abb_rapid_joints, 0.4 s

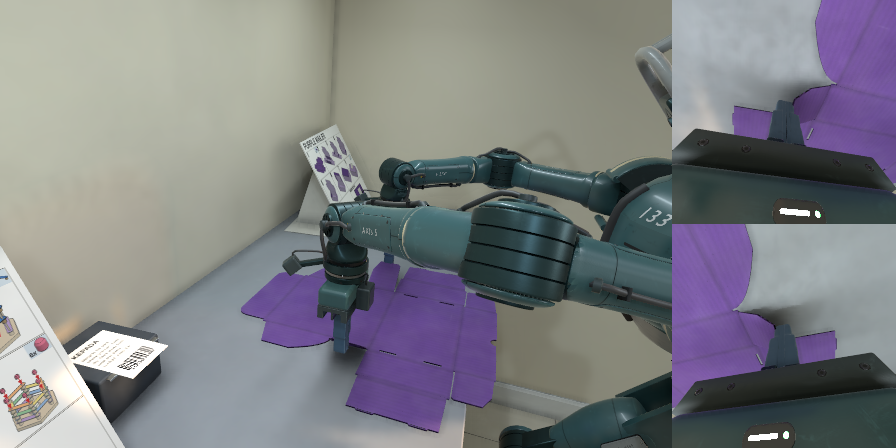R joints 89 35 -88 82 -91 92 -131, 531 -183 47, -1 -1 -100, -2 -100 1, 0. L joints 108 29 -117 82 108 -76 46, 530 170 48, -1 2 -100, -1 -100 -2, 0. Torso joints 256. Base. Camera 356 757 480, 29 -89 -35, -94 -33 5
T_ROB_R: MoveAbsJ [89.1,34.6,-88.0,82.3,-91.0,92.3,-131.2], vmax, fine, tool0;
T_ROB_R: g_MoveTo 0.0;
T_ROB_L: MoveAbsJ [107.9,29.1,-117.3,81.9,108.5,-75.9,46.3], vmax, fine, tool0;
T_ROB_L: g_MoveTo 0.0;
Set_torso [255.8];
Set_base [0.0,0.0,0.0];

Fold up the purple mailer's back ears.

T_ROB_R: MoveAbsJ [90.0,28.3,-86.2,80.4,-89.4,92.2,-126.8], vmax, fine, tool0;
T_ROB_R: g_MoveTo 0.4;
T_ROB_L: MoveAbsJ [108.1,23.1,-114.5,79.7,111.4,-76.3,49.7], vmax, fine, tool0;
T_ROB_L: g_MoveTo 5.0;
Set_base [-0.1,0.0,0.0];
